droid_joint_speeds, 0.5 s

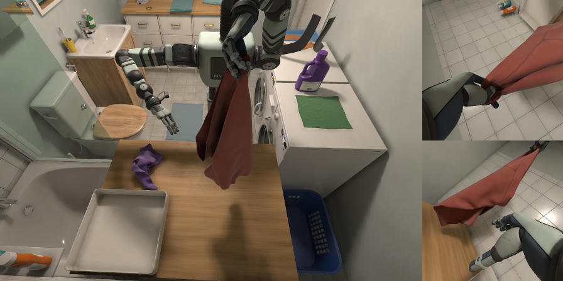R joints 135 96 50 133 26 -2 -91, 450 -228 1159, 43 36 -83, 63 54 56, 81, tips 13 -11 103, 17 86 105, 3 89 105, -11 90 102. L joints 158 -5 58 50 60 -25 -101, 576 29 1543, 71 49 -51, -57 82 -1, 0, tips 20 -59 94, 16 -69 108, 5 -28 99, -10 -56 103. Torso joints 839. Base. Camera 983 -41 1821, -58 -2 -81, -4 100 0

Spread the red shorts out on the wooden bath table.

[0.00, 0.00, 0.00, 0.00, 0.00, 0.00, 0.00, 0.00, 0.000, 0.000, 0.000, 0.000, 0.000, 0.000, 0.000, 0.000, 0.000, 0.000, 0.000, 0.000, 0.00, 0.00, 0.00, 0.00, 0.00, 0.00, 0.00, 1.00, 0.000, 0.000, 0.000, 0.000, 0.000, 0.000, 0.000, 0.000, 0.000, 0.000, 0.000, 0.000, 0.000, 0.000, 0.000, 0.000]
